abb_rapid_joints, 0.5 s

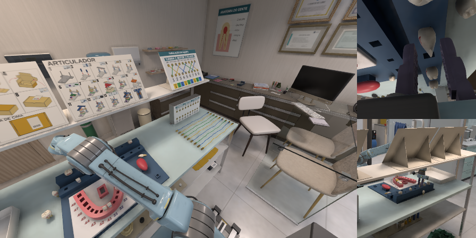R joints -26 59 -10 57 -33 78 -87, 702 195 90, 9 -31 -95, 100 3 8, 24. Torso joints 509. Base. Camera 4 124 696, 61 -57 -56, -68 -73 0
MoveAbsJ [-26.3,59.1,-9.7,57.1,-33.4,78.4,-87.5], vmax, fine, tool0;
g_MoveTo 24.0;
Set_torso [509.2];
Set_base [0.0,0.0,0.0];

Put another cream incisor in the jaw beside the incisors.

MoveAbsJ [-25.8,61.4,-9.3,54.7,-33.5,79.8,-89.0], vmax, fine, tool0;
g_MoveTo 20.0;
Set_base [0.0,0.1,0.0];
